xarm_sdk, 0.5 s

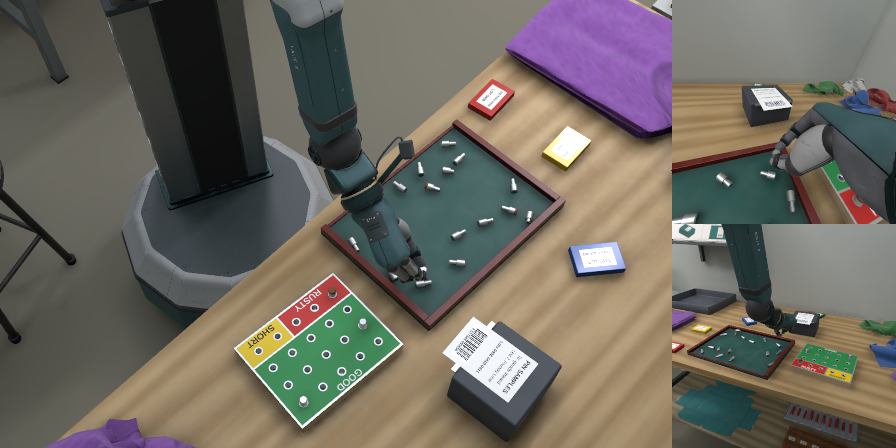R 663 184 77, 23 48 -85, 94 -33 7, 1, tips 15 35 124, 17 56 126, 7 44 64. Camera 1164 -145 1133, -50 19 -84, 38 93 -1
arm.set_servo_cartesian([663.3, 183.8, 76.6, 175.1, -31.9, 73.3])
arm.set_gripper_position(8)
arm.move_thumb(14.7, 34.5, 124.2)
arm.move_index(16.8, 56.5, 125.7)
arm.move_middle(6.6, 44.3, 64.2)

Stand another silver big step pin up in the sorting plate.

arm.set_servo_cartesian([725.8, 81.6, 56.0, 178.8, -35.2, 58.0])
arm.set_gripper_position(0)
arm.move_thumb(15.7, 45.2, 121.2)
arm.move_index(17.8, 45.5, 121.7)
arm.move_middle(6.6, 45.3, 63.0)
